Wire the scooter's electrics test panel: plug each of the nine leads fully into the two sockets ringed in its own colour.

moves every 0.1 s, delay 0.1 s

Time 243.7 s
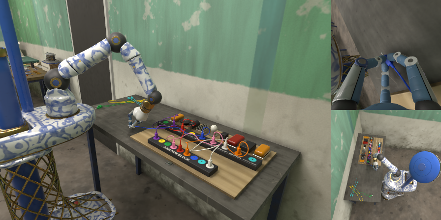C522 R452629531444577531568564463006t500493644i512504645m489504645e442516523

R505455496506494489500e472462494
R508450494507492487500m514495492e468461491
R513450490507492485500
R519453485507492485500i485495492m515495492
R526459479506491485500t500504498
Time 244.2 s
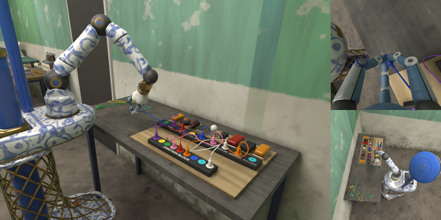C522 R457605528460585535585549479006t500493644i512504645m489504645e427496518

R531466476505491485500
R536476472505491485500
R539484469505491485500i485496492m515496492
R541492467505491485500
R541497467504491484500
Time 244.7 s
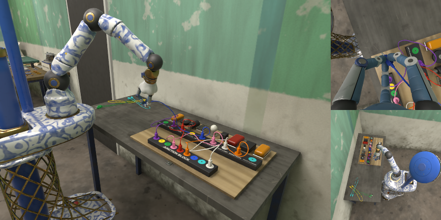C522 R476591514478590538597524499006t500492644i512505645m489504645e423491509

R541500467503491483500
R541501467503491483500m516496491
R542501466502491483500
R542501466502491483500i484496492
R541501467501491483500
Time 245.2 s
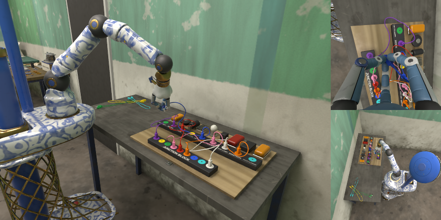C522 R499590496498591542598494516006t500492644i512505645m489505645e431498498

R541501467501491483500t500503499
R541501467501491483500
R540501466500491482500
R539502464500492482500
R536503462499492482500
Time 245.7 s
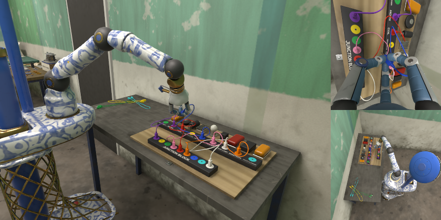C522 R522590478518588544588465533006t500492645i512505645m489505645e439510484

R530505457499492482500m517496491
R523507454498492482500
R510513452498492482500i483497491
R498520453498493483500
R493529463497493483500m517496491e492509476
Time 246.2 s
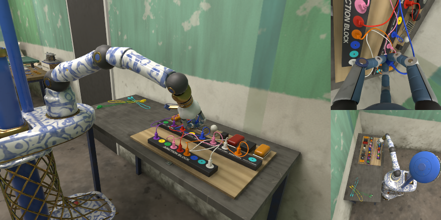C522 R533594454537580546567442546006t500492644i512505645m489505645e442526467

R494537476497494485500m516497491
R497537488498497491500t500502499
R499533495
R500525499m517496491
R500518500
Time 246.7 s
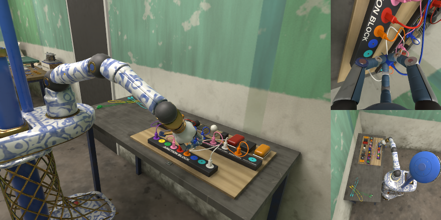C522 R532612445547574547553433552006t500492644i512505645m489505645e440533458

R499510500
R500503500
Rt500501499
hold
Rm517497490
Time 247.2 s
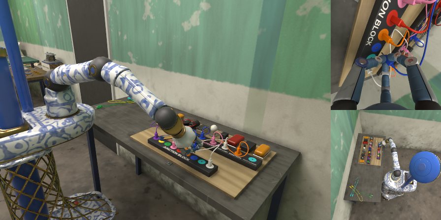C522 R532615445548574547553433552006t500492644i512505645m489505645e441536458

R499502500
R499505499501500499500
R499507498m517497491
R499507498
R500507500
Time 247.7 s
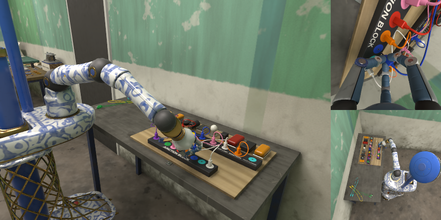C522 R531618444548574548553432551006t500492644i512505645m489505645e440538457

R500506500
R500506500
R500505500
R500506500
R500506500t500501500
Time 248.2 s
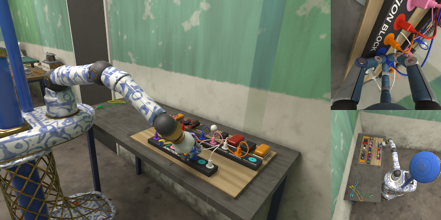C522 R531621444548574548553432552006t500492644i512505645m489505645e441540456

R500504500
Ri482497491
hold
hold
R500505501t500508496i473491482m527491482
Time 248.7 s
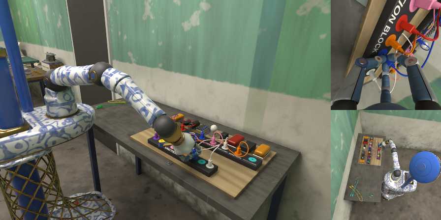C522 R531622444548574548553432551006t500492644i512506645m489505645e441541456

R500508501t500518489i464485469m536485469
R500509501t500518489i463484467m536485467
R501509501499500501500t500516490
R502511503499500502500i464485469m536485468
R502513503499500502500t500514491i465486470m535486470
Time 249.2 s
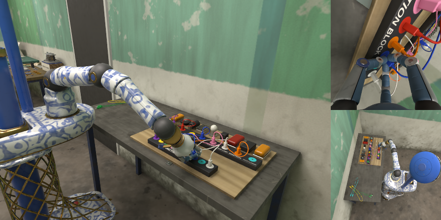C522 R531624444548574547553433552003t500496643i511506644m490505644e441542456

R502513502499500502500
R502510502498499502500t500519486i469482474m531482474
R501505502
R501501502
R500500502t500519486m531483474
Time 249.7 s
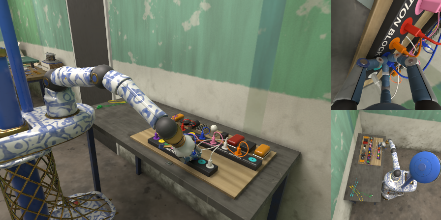C522 R531625444546576546554435553003t500496643i512505644m490505644e442543457

Ri469483474
Ri469484474
hold
Rt500515490i475488483m525487482
Rt500505497i491495495m509495495
R501500501t500499500i501500500m499500500
Rt500499500i501500500m499500500
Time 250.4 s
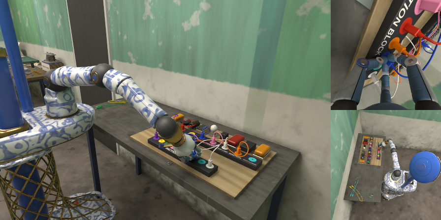C522 R531625444546576546554435554004t500495643i512505645m489505645e442542457

R500500501t500498500i501501500m499501500
Rt500498500i502501500m499501500
R500499501t500493501i505503500m497503500
R500498501t500489502i507504501m495504500
R500496501t500489503i508506502m495505501
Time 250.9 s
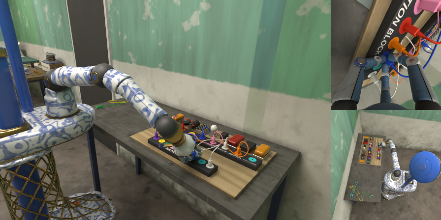C522 R531624444546576546554435553015t500488644i515508645m485508645e442542457

Rt500492502i508505502m498502501
Rt500493502i508505502
Rt500493502i508505502
Rt500492503
R500500501t500492503i508504502
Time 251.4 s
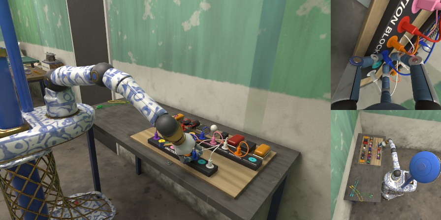C522 R531623444546576546554435553023t500483645i518512646m483510646e442542457

R498495499t500492503
R496487497t500492503i506501502
R494477495
R492469494t500502500i500498501
R488462497499501502500t500505498i494496499
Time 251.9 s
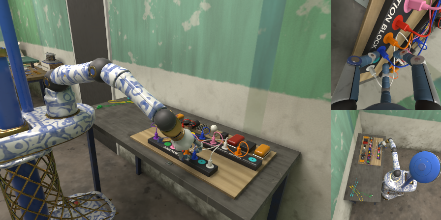C522 R530616443546576546554435553033t500475648i525514648m483510646e440537457

R483457504497501505500i493496499
R474458518496501508500t500503499e489447527
R466464532496501510500
R462474545495501510500
R461484552494501510500
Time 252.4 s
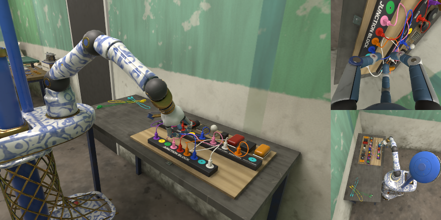C522 R514596454537584539563446556024t500480647i518510647m483510646e431506471

R461493556494501511500
R462498558495501511500
R463500559495501511500i499500500
R463501559494501511500
R463501560494501511500
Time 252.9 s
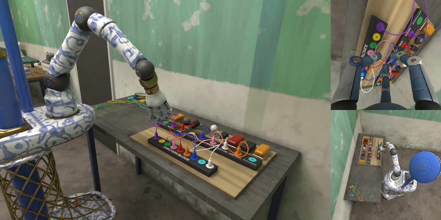C522 R495594481524592530572462558024t500480647i518510647m483510646e422491489

R463501560494502511500
R463502559494502511500
R463502559494501511500
R463502559494502510500
R463502560494502510500
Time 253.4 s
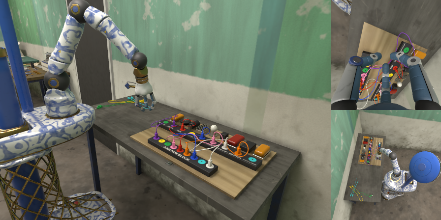C522 R475595511507598519579483559024t500480647i517510647m483510646e409482506

R463501560494502510500
R463501559494502510500
R463502558494502510500
R463502558494502510500
R463502558494502510500
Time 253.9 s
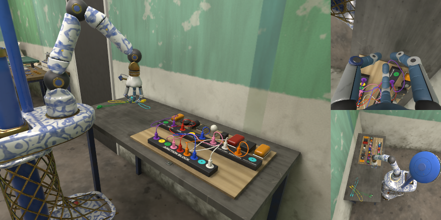C522 R452596545489599505582506556024t500480647i517510647m483510646e401481520

R462501559495502510500
R463502559494502509500
R463502558494502509500e500512534
R463502558494502509500
R463502558494502509500
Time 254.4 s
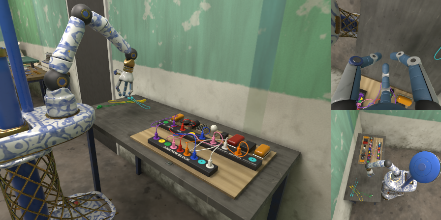C522 R431597575473596493582526552024t500480647i517510647m483510646e400486537

R463502558494502509500
R463502558494502510500
R463504558494502509500
R462506558494502509500
R461511555494502509500
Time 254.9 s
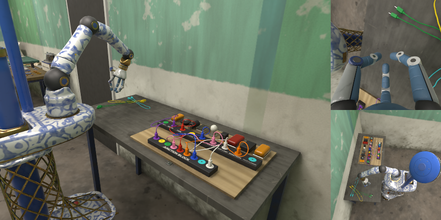C522 R413598602460590483578543545024t500480647i517510647m483510646e401497553

R461517552494502509500
R464526543495502508500
R468534533495502508500
R476538518496502507500
R484539506497502505500
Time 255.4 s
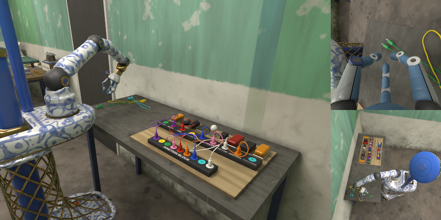C522 R393610625447580473572560537024t500480647i517510647m483510646e401521572

R490533499498501504500
R493526497499501503500
R497515498
hold
hold
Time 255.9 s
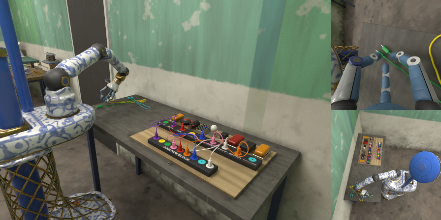C522 R389623624442577472569564533024t500480647i517510647m483510646e402533577

hold
hold
R496506499500499500500
R492513498
R490516498500499500500
R490515498
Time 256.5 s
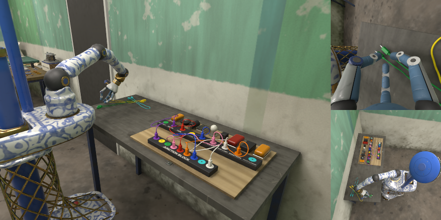C522 R387626624442577471569564534024t500480647i517510647m483510646e401534578

R491512498
R493508497
R493504496
R493502496
R492502495
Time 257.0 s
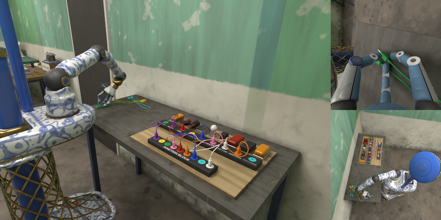C522 R383632623443577471568564534024t500480647i517510647m483510646e400535579

R492503495
R495502496
hold
Ri501501500m500501501
hold
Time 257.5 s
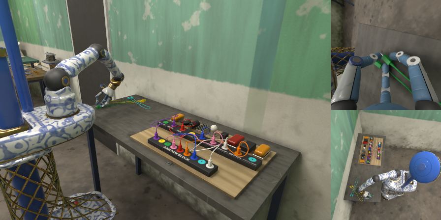C522 R380632621443577471569564534023t500480647i517509647m483509646e399533578

R499501499500499500500t500503500i497499500m501500501
R499502499500497500500t500505500i496498500m504498500
R498504498500495500500t500505500
R498505498500496500500t500505500i496498500m504498500
R499504498t500505500i500502501m499502501
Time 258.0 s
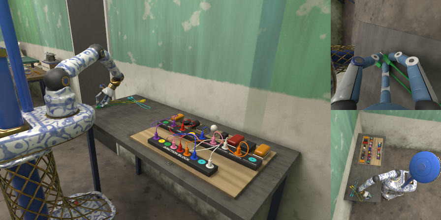C522 R380633620444577469567564537015t500484647i514506646m486507646e398534579

R499504498t500502499i498501500m502501500
R499504498t500506497i491498497m508498497
Rt500510494i485495493m513495493
Rt500512494i484494492m515494492
hold
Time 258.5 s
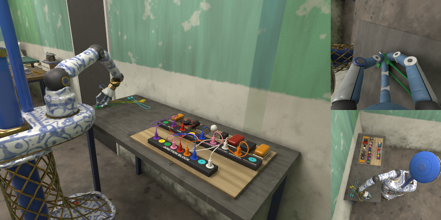C522 R380634620444577468567564538009t500487646i513504645m489504645e398534579

R500503499
Rm514495493
hold
hold
R501496500
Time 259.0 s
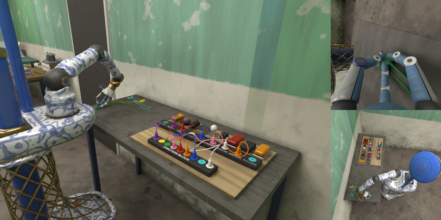C522 R380634620444576468566565538008t500488646i512503645m489504645e398535579

R503485501
R505472502505498500500
R508463502511496501500
R511458502515495502500e503460481
R513456503517495502500t500506497
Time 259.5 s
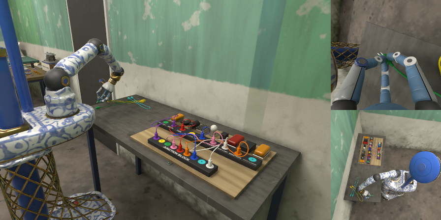C522 R382621621444579474564560547006t500493644i512504646m489504645e399525575

R515456503518494502500
R517456503519494501500
R518456503519493501500
R518457502518493500500
R518458503518494500500
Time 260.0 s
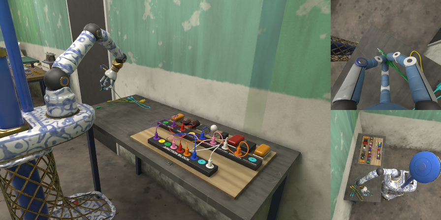C522 R391598623444583496556541572006t500493644i512504646m489504645e402506562

R519458503518494500500
R520458503518493499500
R521459502518493498500
R521459502519494498500
R521459502519494498500
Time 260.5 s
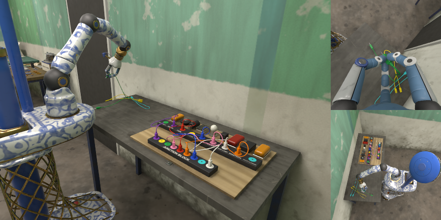C522 R402574626446581520547509588006t500493644i512504646m489504645e404492545

R521459503519494497500
R521460503518494497500
R521459502518494496500
R521459502518494496500
R519458502519495495500
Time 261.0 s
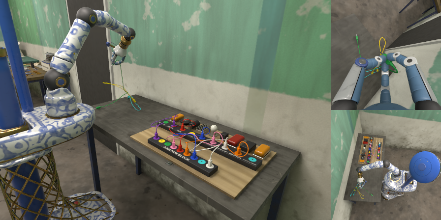C522 R413554628447576539537479591006t500493644i512504646m489504645e405488537

R518458502519495495500
R516458502518495495500
R515458502518495494500
R514457502518496493500
R512456501519496493500
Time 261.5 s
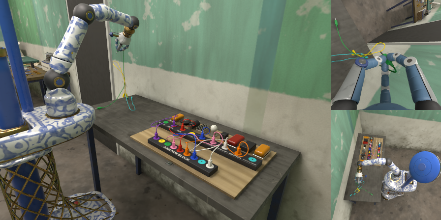C522 R422529630451563560524444579006t500493644i512504646m489504645e404484528

R510455500519496493500
R509455500518497493500
R507455500518497493500
R506455500518497492500
R505455500518498491500
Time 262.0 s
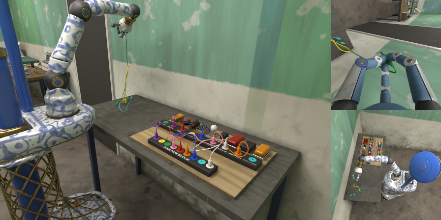C522 R426507630454549574511421560006t500493644i512504646m489504645e403482523

R503455500518498491500
R500455500518498492500
R500456500518499492500
R500459499516500492500
R500465499513500493500
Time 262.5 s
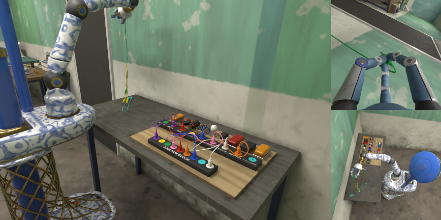C522 R428480631458529586494405529006t500493644i512504646m489504645e400480519

R500478500509500495500
R500491500
hold
R500500500
hold
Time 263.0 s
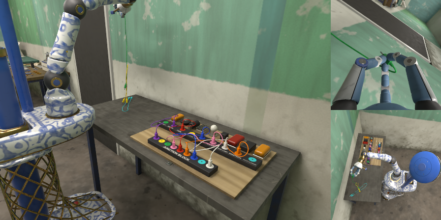C522 R428475631459524588490403522006t500493644i512504646m489504645e399479518

hold
hold
hold
hold
hold
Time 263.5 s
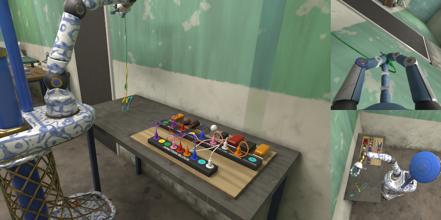C522 R428475631459524588490403522006t500493644i512504646m489504645e399479518

hold
hold
R500502496
R501504491
R501506486
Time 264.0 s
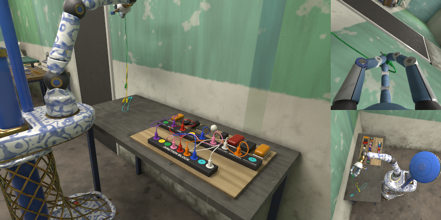C522 R428475630460524588490403522006t500493644i512504646m489504645e399479518

R501509483
R502511478
R502513474
R502516470
R502518467
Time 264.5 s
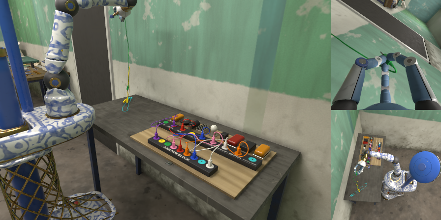C522 R429481618460524589490403521006t500493644i512504646m489504645e393476512

R503519463
R503521459
R504524455
R504526452
R505529451
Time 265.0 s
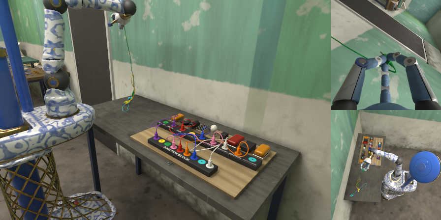C522 R431494594460523589490403521006t500493644i512504646m489504645e382474506

R506531452
R509535455
R511538458498499500500
R512541462494501501500
R513543465490504502500
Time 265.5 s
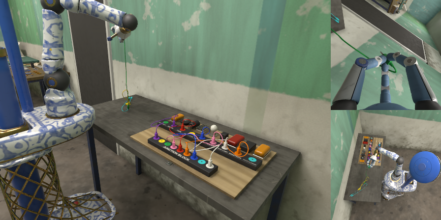C522 R435511573461524589491403522006t500493644i512504646m489504645e382474504

R515545469487507502500
R516546472485509502500
R517547474485510502500
R517546474485511502500
R519544472486512502500
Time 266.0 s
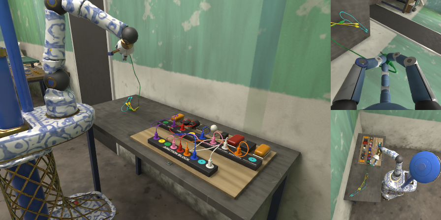C522 R443536557472543586500410544006t500493644i512504646m489504645e387474502

R521542470487512502500
R523539468487513501500
R524536466488513501500
R525532463489514501500
R527529461489514501500
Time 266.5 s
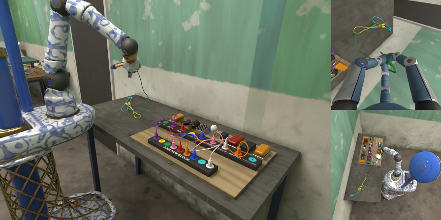C522 R457559538492562578517423562006t500493644i512504646m489504645e395476499

R528526459490515500500
R529524458491515499500
R529523458492516499500
R530522459492516499500
R530522459493516498500
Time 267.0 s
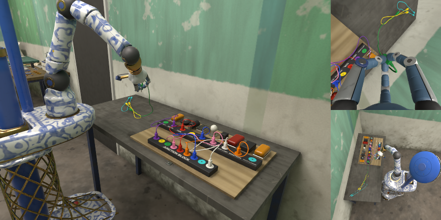C522 R472571518510572569533432566006t500493644i512504646m489504645e402479496

R530522458494516498500
R530522458495517498500
R529523458495517497500
R529523458496517496500
R529524459497517496500
